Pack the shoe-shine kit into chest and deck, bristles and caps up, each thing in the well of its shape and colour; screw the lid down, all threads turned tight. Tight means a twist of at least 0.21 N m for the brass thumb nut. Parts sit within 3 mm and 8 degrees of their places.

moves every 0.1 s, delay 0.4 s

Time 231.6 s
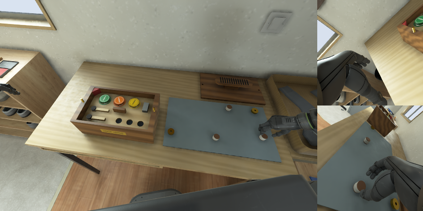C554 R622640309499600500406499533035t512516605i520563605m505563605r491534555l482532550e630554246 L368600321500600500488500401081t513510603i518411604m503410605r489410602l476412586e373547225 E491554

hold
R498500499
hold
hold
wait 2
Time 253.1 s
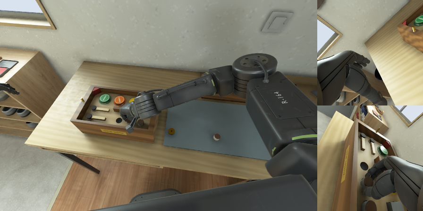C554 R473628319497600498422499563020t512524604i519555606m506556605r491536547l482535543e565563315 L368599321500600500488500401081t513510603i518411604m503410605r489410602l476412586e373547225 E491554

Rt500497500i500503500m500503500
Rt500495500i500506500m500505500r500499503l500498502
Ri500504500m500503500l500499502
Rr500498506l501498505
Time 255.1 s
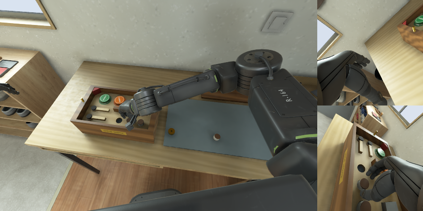C554 R474623319497600498422499562034t512516604i519563606m505563605r492534555l482533550e566560315 L368599321500600500488500401081t513510603i518411604m503410605r489410602l476412586e374547225 E491554

R571499491500481500500e564478467 Le500499501
R571505491500481500500e559479463
R570511492500482499500e553481462
R570517492500482499500e551494458
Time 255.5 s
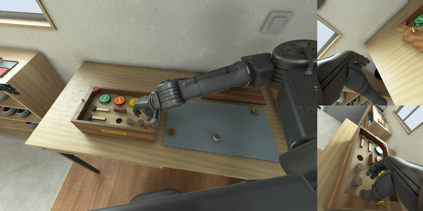C554 R491617318498600498413499549035t513516604i519563606m505563605r492534555l482533550e582552311 L368599321500600500488500401081t513510603i518411604m503410605r489410602l476412586e373547225 E491554

R569520493500482499500e549508454
R569523492500482500500e546519450
R569524492500482500500e540521450
R569525491500482500500e533516453
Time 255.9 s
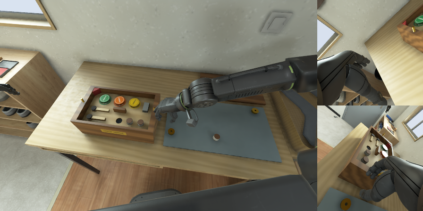C554 R515620315499600499404499529035t513516604i519563606m505563605r492534555l482533550e605546297 L368600321500600500488500401081t513510603i518411604m503410605r489410602l476412586e373547225 E491554

R569525492500482500500
R568524492501482500500
R567524492501483500500
R564524492501483500500
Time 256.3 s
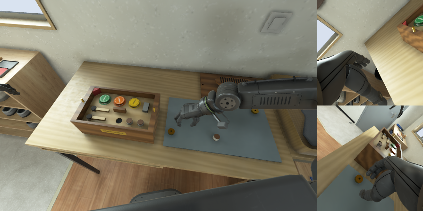C554 R533626313499600499401499513035t513516604i519563606m505563605r492534555l482533550e616550286 L368599321500600500488500401081t513510603i518411604m503410605r489410602l476412586e373547225 E491554

R557523493500485499500
R546521494500488499500
R532517496500492499500
hold
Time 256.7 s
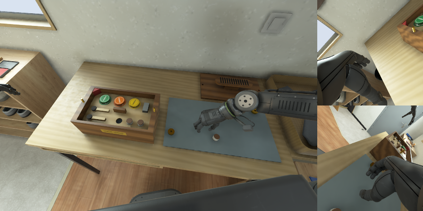C554 R556635311499600500400499492035t513516604i519563606m505563605r492534555l482533550e624554270 L368600321500600500488500401081t513510603i518411604m503410605r489410602l476412586e373547225 E491554

R509505498
hold
hold
R501500499
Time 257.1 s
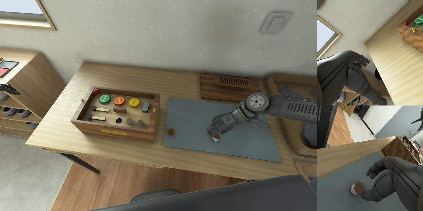C554 R567640309500600500402500482035t513516604i519563606m505563605r492534555l482533550e625555267 L368600321500600500488500401081t513510603i518411604m503410605r489410602l476412586e373547225 E491554

hold
hold
hold
R499500499
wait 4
